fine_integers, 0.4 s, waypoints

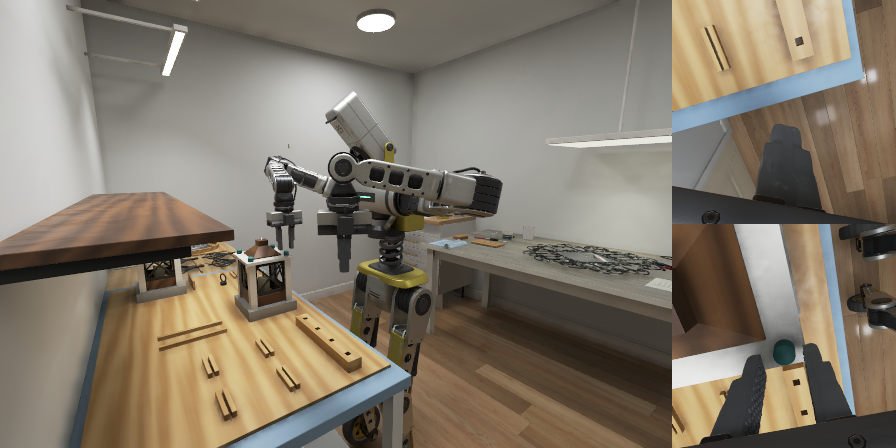R 382 -88 239, 0 0 -100, -100 0 0, 30. L 434 336 285, 0 0 -100, -87 50 0, 0. Base. Camera 795 856 486, -54 -82 -17, -83 55 -1
38162,-8809,23864,22178,-22235,-31,3003,43355,33582,28540,15734,-27179,6,0,0,0,0

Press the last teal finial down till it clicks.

38159,-8803,23846,22281,-22135,37,3,43354,33582,28544,15813,-27272,-23,0,-1,1,2
